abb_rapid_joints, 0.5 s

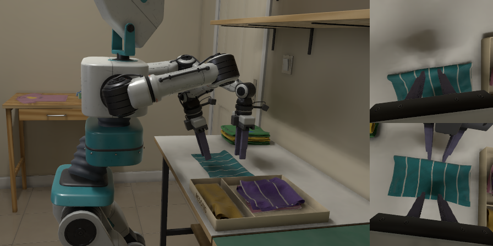R joints 107 2 -110 108 -98 72 -72, 398 43 53, 32 0 -95, 0 -100 0, 41. L joints 100 8 -112 67 108 -76 54, 541 42 51, 0 0 -100, 0 -100 0, 41. Torso joints 304. Base. Camera -19 -1304 513, 23 95 -23, 97 -22 5
T_ROB_R: MoveAbsJ [107.0,2.1,-109.9,108.4,-98.4,71.7,-72.1], vmax, fine, tool0;
T_ROB_R: g_MoveTo 40.8;
T_ROB_L: MoveAbsJ [100.4,8.5,-111.9,67.0,108.0,-75.9,54.5], vmax, fine, tool0;
T_ROB_L: g_MoveTo 40.7;
Set_torso [303.6];
Set_base [0.0,0.0,0.0];

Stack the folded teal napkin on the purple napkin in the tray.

T_ROB_R: MoveAbsJ [105.7,2.5,-111.5,108.7,-100.9,69.8,-73.7], vmax, fine, tool0;
T_ROB_L: MoveAbsJ [97.9,9.5,-112.8,67.9,106.2,-73.3,56.7], vmax, fine, tool0;
